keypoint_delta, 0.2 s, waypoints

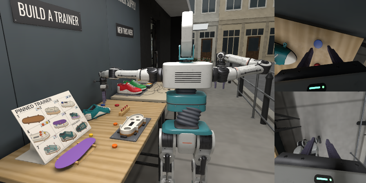R 680 334 1506, 0 100 0, 85 0 -52, 51. L -331 482 1703, 0 100 0, -5 0 100, 64. Base. Camera 526, -1 23 97, 100 3 0

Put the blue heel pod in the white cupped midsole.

R500500500496500502504500498 L492503496 B500500500
